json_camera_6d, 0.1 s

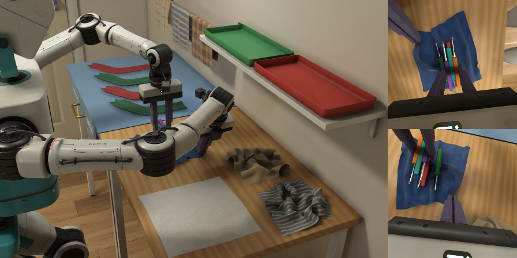R 24 65 1400, -19 55 81, 91 -22 36, 4. L -104 4 1435, -1 87 50, -92 19 -35, 34. Base. Camera 1554, 0 -87 -50
{"right": {"position": [0.024, 0.065, 1.400], "rotation": [-0.374, -0.805, 0.461, 0.908, -0.217, 0.358], "gripper": 0.004}, "left": {"position": [-0.104, 0.004, 1.435], "rotation": [0.396, 0.459, -0.795, -0.918, 0.191, -0.347], "gripper": 0.034}, "base": [0.000, 0.000, 0.000]}

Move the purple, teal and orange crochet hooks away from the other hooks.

{"right": {"position": [0.024, 0.065, 1.400], "rotation": [-0.374, -0.805, 0.461, 0.908, -0.217, 0.358], "gripper": 0.006}, "left": {"position": [-0.118, -0.001, 1.434], "rotation": [0.397, 0.459, -0.795, -0.918, 0.190, -0.349], "gripper": 0.030}, "base": [0.000, 0.000, 0.000]}
